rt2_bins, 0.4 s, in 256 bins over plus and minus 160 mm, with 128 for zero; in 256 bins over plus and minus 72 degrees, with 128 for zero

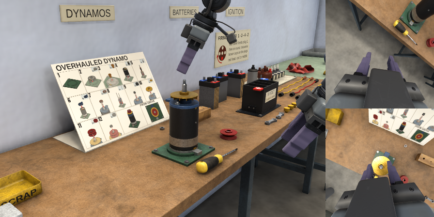R 513 -131 270, 42 -4 -91, -11 -99 0, 43. L 293 147 153, 45 -24 -86, -27 -95 13, 50. Base. Camera 562 771 427, 1 -95 -30, -100 -1 -1

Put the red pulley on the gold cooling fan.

0 128 130 130 128 127 128 140 128 128 128 128 128 128 120 128 128 128
